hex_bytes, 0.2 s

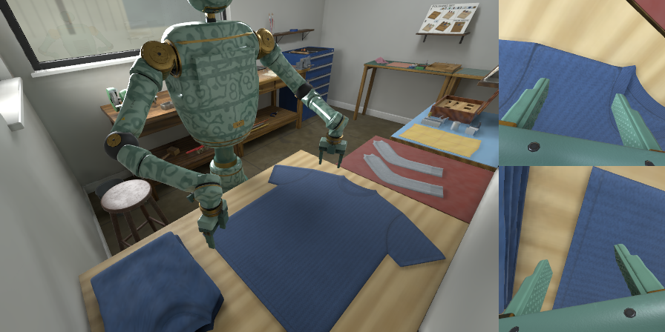R -139 617 500, 0 100 2, 34 -1 94, 73. L 350 616 896, 0 100 1, 90 0 -43, 73. Base. Camera 692, -3 56 83, 100 5 0

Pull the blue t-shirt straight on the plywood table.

7FC7FD8528027EC6625DB8087F784880480389C5F5800800800
